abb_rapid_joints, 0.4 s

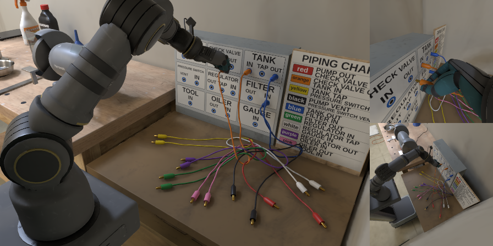R joints 32 41 59 91 86 -72 -21, 628 -31 236, 67 -1 -74, -1 -100 0, 3, tips 17 28 105, 13 49 106, 5 38 53. Torso joints 544. Base. Camera -119 -434 550, 69 51 -51, 59 -81 -1
MoveAbsJ [32.3,41.4,59.0,90.6,86.0,-72.4,-21.2], vmax, fine, tool0;
g_MoveTo 2.7;
Set_thumb [17.0,28.0,104.8];
Set_index [13.4,48.7,106.0];
Set_middle [5.4,37.9,52.8];
Set_torso [543.7];
Set_base [0.0,0.0,0.0];

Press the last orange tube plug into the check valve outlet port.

MoveAbsJ [32.9,40.9,57.8,93.6,80.9,-68.8,-15.1], vmax, fine, tool0;
g_MoveTo 0.0;
Set_thumb [16.5,38.3,101.8];
Set_index [15.3,36.9,101.8];
Set_middle [5.4,38.0,52.7];
Set_base [0.1,0.0,0.0];
